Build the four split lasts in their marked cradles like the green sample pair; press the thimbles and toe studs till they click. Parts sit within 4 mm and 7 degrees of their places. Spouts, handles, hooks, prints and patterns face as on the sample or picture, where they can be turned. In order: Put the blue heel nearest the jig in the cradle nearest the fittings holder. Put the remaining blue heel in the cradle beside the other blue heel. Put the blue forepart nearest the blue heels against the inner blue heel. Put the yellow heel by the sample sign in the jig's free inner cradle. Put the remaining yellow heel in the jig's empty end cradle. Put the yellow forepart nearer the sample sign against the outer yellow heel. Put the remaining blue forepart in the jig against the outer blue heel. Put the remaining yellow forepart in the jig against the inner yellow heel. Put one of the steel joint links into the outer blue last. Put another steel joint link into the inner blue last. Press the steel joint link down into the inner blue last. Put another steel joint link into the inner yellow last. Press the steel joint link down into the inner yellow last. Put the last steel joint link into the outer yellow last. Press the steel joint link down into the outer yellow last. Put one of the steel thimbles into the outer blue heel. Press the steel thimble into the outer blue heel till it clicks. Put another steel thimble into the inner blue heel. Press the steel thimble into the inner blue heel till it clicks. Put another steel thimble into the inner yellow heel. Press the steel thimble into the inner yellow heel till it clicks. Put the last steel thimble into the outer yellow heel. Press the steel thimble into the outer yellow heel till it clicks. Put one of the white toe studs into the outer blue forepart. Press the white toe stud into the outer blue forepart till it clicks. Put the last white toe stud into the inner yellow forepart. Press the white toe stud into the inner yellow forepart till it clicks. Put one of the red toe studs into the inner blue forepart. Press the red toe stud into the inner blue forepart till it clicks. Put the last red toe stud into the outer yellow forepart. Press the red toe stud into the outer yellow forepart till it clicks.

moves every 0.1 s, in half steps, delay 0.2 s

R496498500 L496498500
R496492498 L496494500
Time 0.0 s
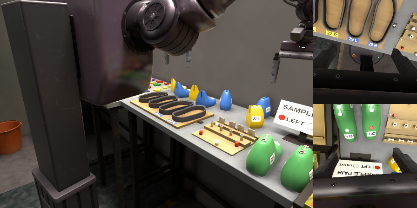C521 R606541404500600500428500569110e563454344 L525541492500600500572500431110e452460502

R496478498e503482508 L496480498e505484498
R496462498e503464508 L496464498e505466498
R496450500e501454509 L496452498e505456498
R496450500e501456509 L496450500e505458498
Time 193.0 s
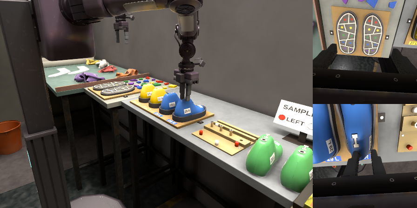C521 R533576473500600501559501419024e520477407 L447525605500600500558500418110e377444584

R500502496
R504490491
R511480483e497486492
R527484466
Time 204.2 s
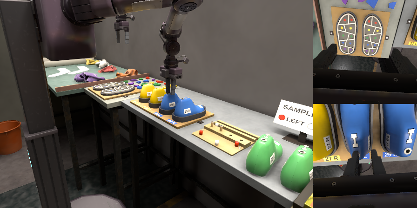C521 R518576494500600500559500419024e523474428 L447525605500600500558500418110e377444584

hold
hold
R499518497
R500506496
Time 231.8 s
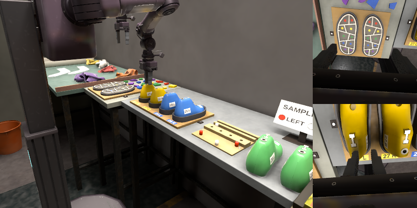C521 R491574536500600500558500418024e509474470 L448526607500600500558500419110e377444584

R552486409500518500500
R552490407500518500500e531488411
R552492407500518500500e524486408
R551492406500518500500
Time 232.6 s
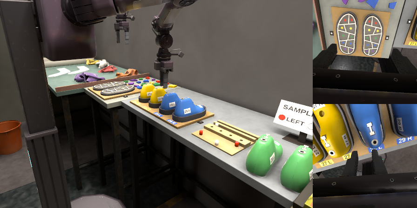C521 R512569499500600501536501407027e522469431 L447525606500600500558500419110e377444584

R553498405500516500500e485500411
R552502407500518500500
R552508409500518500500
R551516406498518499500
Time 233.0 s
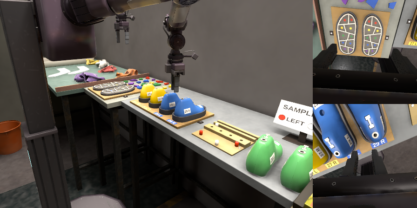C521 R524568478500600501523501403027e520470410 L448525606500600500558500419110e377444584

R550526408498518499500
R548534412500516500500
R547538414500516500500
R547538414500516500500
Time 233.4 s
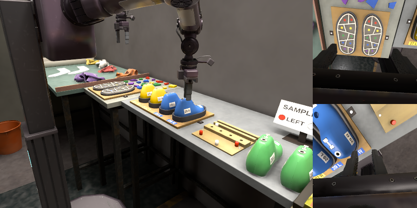C521 R535572458500600500509500400027e514474393 L448525605500600500558500419110e377444584

R547538416500516500500
R547540416498516499500e484526476 Le508500501
R547540416498516499500e491524485
R542538422501516498500e493512491
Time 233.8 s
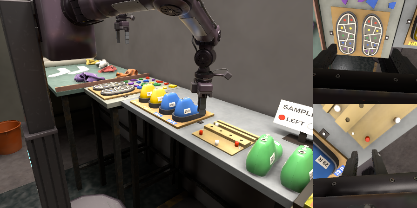C521 R546580439499600501497501400027e509479383 L448525605500600500558500419110e377444584

R536534435501514498500
R523530456
R512522477500504500500
R503510493
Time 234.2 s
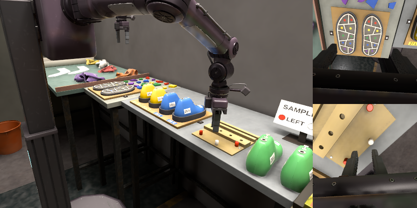C521 R556589422500600500486500401027e507482380 L448525605500600500558500419110e377444584

hold
R497498501
hold
hold
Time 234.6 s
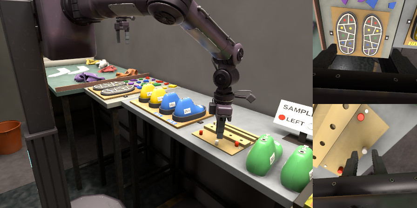C521 R558593420499600500484500401027e507483381 L448525605500600500558500419110e377444584

R496506500
R495512502499500497500
R496518500
R496522500
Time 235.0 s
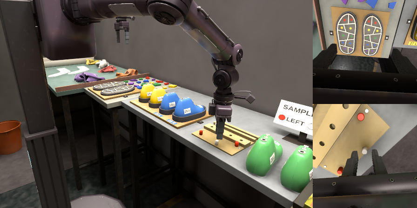C521 R558594419500600500484500401027e508483381 L448525605500600500558500419110e377444584

R497520501
R497514501
R498506499
hold
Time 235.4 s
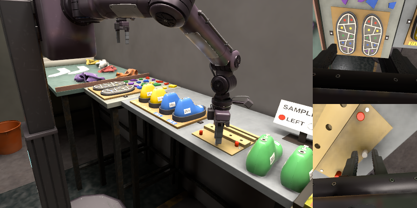C521 R557598420500600500484500401027e509484383 L448525605500600500558500419110e377444584

hold
R497498501500500500473
hold
hold
hold
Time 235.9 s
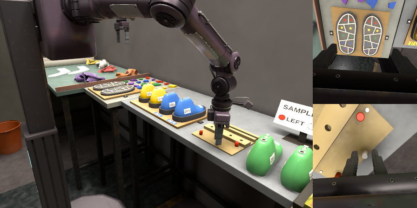C521 R557599420501600500484500401027e509485383 L448525605500600500558500419110e377444584

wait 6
R497498501
hold
hold
hold
R497486503
R497470507500498500500
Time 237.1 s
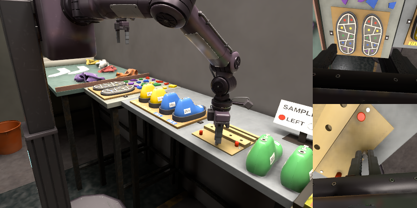C521 R557599420500600500484500401012e509485383 L448525605500600500558500419110e377444584

R495452526500492500500
R491438546500486500500
R492432566500480500500
R490436580500474500500
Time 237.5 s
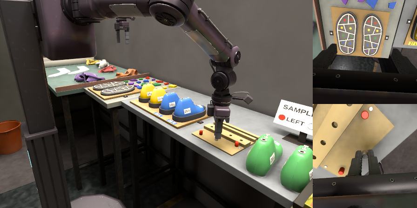C521 R557593423500600500487500401012e508483382 L448525605500600500558500419110e377444584

R489442589499472502500
R487448592499470502500
R488454595500470500500
R489462597500470500500
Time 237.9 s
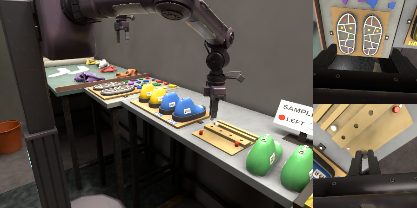C521 R555580439500600500505500400012e512480387 L448525605500600500558500419110e377444584

R488476599500468500500
R487492603500468500500
R488514601500468500500
R489528597501468498500
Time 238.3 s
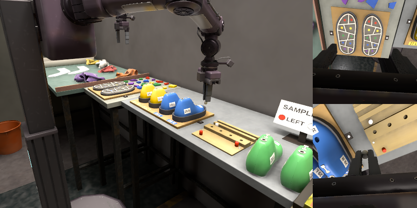C521 R553572461500600500528500404012e518477401 L448525605500600500558500418110e377444584

R490534589503470499500
R489532578502474501500e506508587
R492524555500482500500e503506569
R496512531501490498500
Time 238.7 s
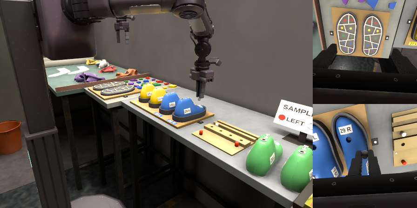C521 R551577483500600500550500413012e523479420 L448525606500600500558500418110e377444584

R497504512
hold
hold
hold
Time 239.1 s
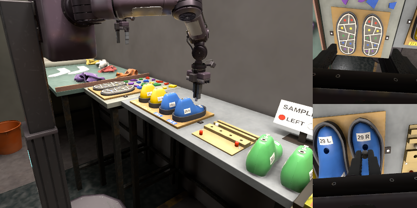C521 R550581491500600500558500419012e523480429 L447525606500600500558500418110e377445584

hold
hold
hold
R497500497
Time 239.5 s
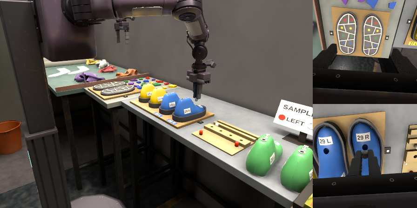C521 R550581491500600500558500418012e523480429 L448525606500600500558500418110e377445584

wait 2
R499498497
hold
R499500497
R499504497500498500500
R499506497
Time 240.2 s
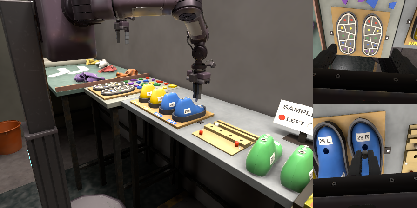C521 R550581491500600500558500418012e523480429 L448525606500600500558500419110e377445584

R501508498
R501508498
R500508500
R500508500500500500500
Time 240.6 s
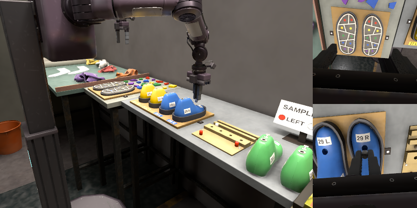C521 R550583491500600500559500419012e523481429 L448525606500600500558500419110e377445584

R499510497
R499510497
R499508497
R497508497
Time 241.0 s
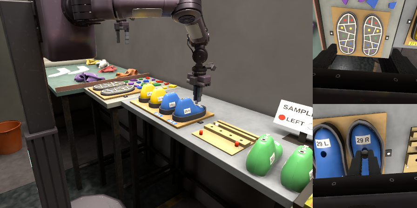C521 R551585491500600500559500419012e523482430 L448525606500600500558500419110e377445584

R497510497
R499510497
R499506497
R499504497
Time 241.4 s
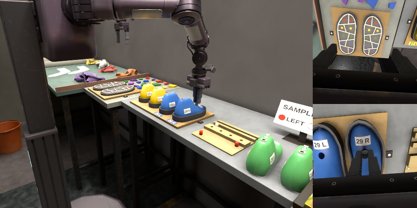C521 R551587491500600500559500419012e523484431 L448525606500600500558500419110e377445584

hold
hold
hold
R499498497498498499511
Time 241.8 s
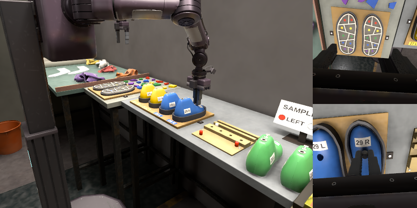C521 R551588491500600500559500419012e523484431 L448525606500600500558500419110e377445584

hold
R499498497500500500500
hold
hold
hold
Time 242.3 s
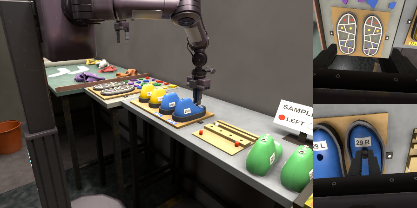C521 R551588491500600499559499419012e523484431 L448525606500600500558500419110e377445584

R496494498
R496484498
R502482496503500497500
R505488493506500492500
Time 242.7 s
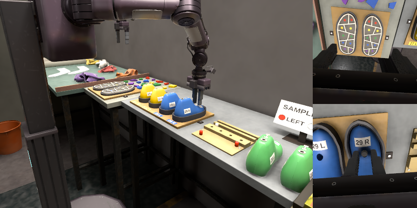C521 R551588491500600499559499419023e523484431 L448525606500600500558500418110e377445584

R508494491510500487500
R511496489513500484500
R511498489513500484500
R508500491511500485500
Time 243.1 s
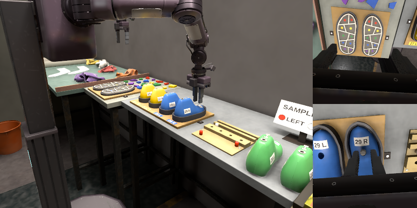C521 R552585491506600503559499419023e523482426 L448525606500600500558500419110e377445584

R505506493507500488500
R502518496
R499526497
R498524499
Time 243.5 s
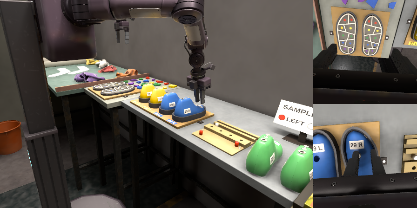C521 R554586489517598511559499419023e523483418 L448525605500600500558500419110e377445584

R498522499
R497526497
R497530497
R499528497499500502500
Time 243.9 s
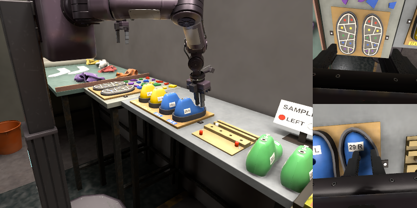C521 R554589489517598512559499419022e523485418 L447525605500600500558500418110e377445584

hold
hold
R497528497
R497522497
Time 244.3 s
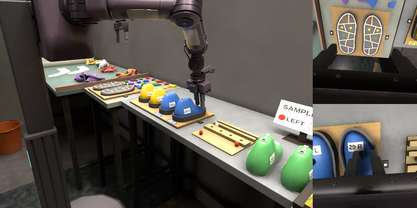C521 R554590489517598513559501419022e523485418 L447525605500600500558500418110e378445584

R497508497
R499494493
R504480486497500501500
R510472465497500503500
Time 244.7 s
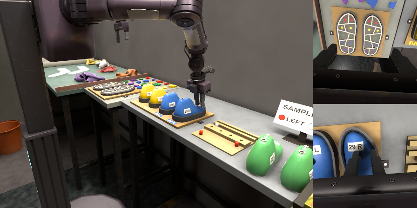C521 R554590489516598513559501419022e523485418 L447525606500600500558500419110e378445584

R518474438492500508500e499480482
R526488418491500511504
R535504406490502513500
R537518403490502513500
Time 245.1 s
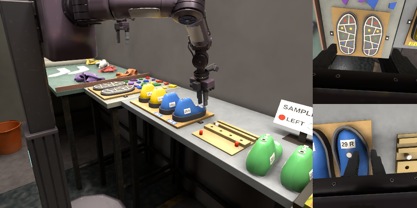C521 R557586482513599509559500419023e522482414 L448525606500600500558500419110e377445584

R535526413490500513500
R525528430492500509500
R513524460495500507500
R504514480
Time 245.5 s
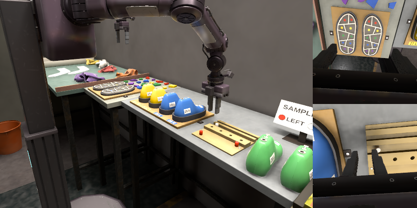C521 R565589462503600502558500419027e521483410 L448525605500600500558500419110e377444584

R499506493
hold
hold
hold
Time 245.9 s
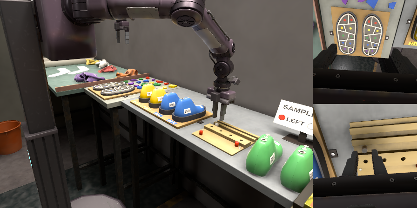C521 R567593456500600500558500419027e521484411 L448525605500600500558500419110e377444584

R498506499
R497512501
R496520500
R497522501
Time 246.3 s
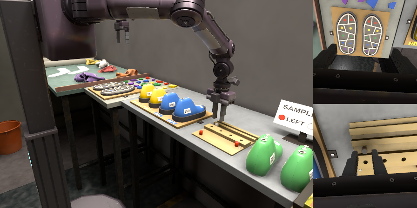C521 R567594456500600500558500419027e521485411 L448525605500600500558500419110e377444584

R498520499
R498514499
hold
hold
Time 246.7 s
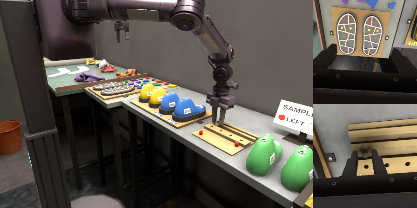C521 R567598457500600500558500419027e522487413 L448525605500600500558500419110e377444584

R498498499501500498473
hold
hold
hold
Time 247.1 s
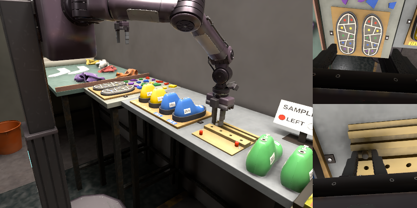C521 R567599457501600500559500419027e522488413 L448525605500600500558500418110e377444584

hold
hold
hold
hold
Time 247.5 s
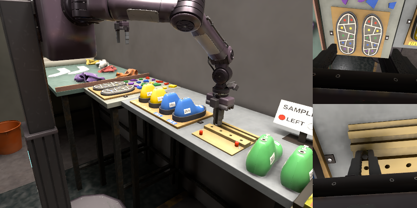C521 R567599457501600500558500419012e522488413 L448525605500600500558500419110e377444584

R496488498
R494472504
R485452520
R474438535e504468506
R466432549
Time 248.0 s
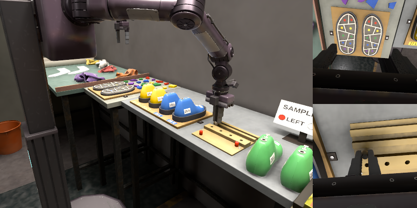C521 R567595457501600500558500419012e522486412 L448525605500600500558500419110e377444584

R460432559
R454440567499500502500
R451448575
R449460580
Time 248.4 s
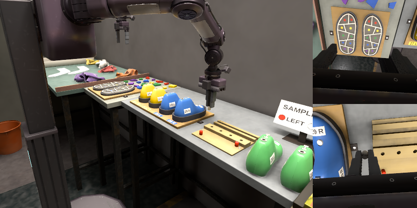C521 R559581469501600500558500419012e522480412 L448525605500600500558500419110e377444584

R448468582
R446474581
R446480581e501490570
R443488582
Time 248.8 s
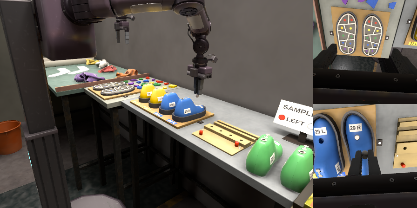C521 R548573487500600500558500419012e523477421 L448525606500600500558500419110e377444584

R443496584
R445510583
R448520582
R447526580502502501500
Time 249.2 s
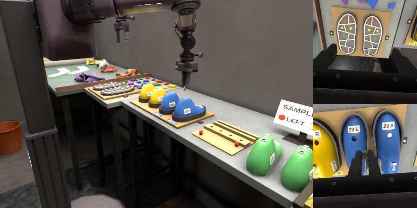C521 R536571506500600500559500419012e523476435 L447525606500600500558500418110e377445584

R448530578
R453528571
R458524563
R469518543
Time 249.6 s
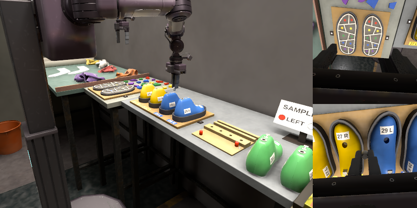C521 R525577524499600500558500418012e519481452 L448525606500600500558500418110e377445584

R481510525
R492504508
hold
hold
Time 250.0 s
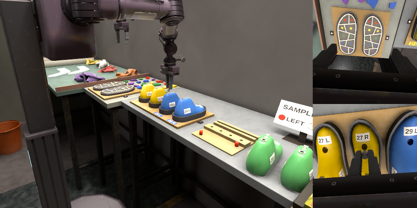C521 R519581533500600500558500418012e514484463 L447525606500600500558500419110e377444584

hold
R499498497
hold
R499500497
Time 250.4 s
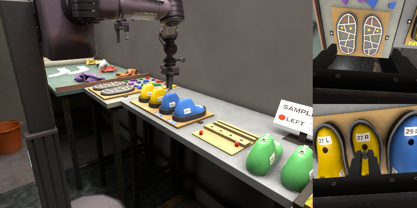C521 R519581533500600500558500418012e514485463 L448525606500600500558500418110e377444584

R500502496
R502506496
R501508498500498500500
R501510498
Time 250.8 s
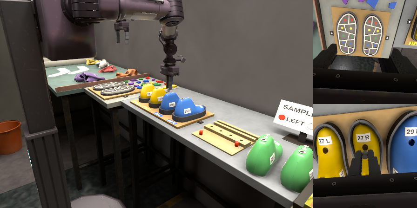C521 R519581533500600500558500418012e514485464 L447525606500600500558500419110e377444584

R501510498
R499508497
R499508497
R499508497
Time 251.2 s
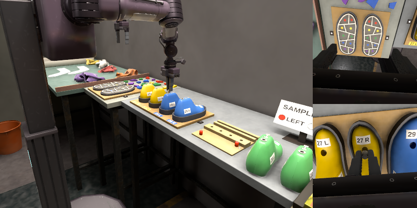C521 R520584533500600500558500419012e513486465 L447525606500600500558500418110e377444584

R499508497
R499508497
R499510497
R497510497
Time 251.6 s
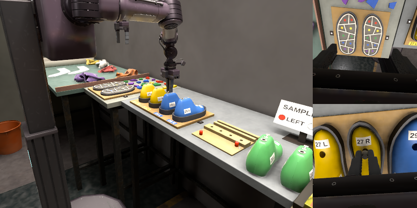C521 R520586533500600500558500419012e513487465 L447525606500600500558500419110e377444584

R499508497
R499504497500500500500
hold
hold
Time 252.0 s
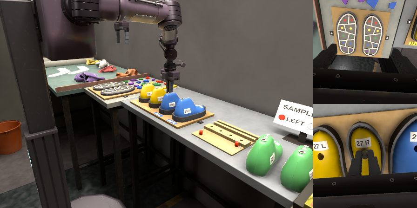C521 R520588534500600500558500419012e512488466 L447525606500600500558500419110e377444584

hold
hold
R500498496
hold
hold
hold
R500498496500500500511
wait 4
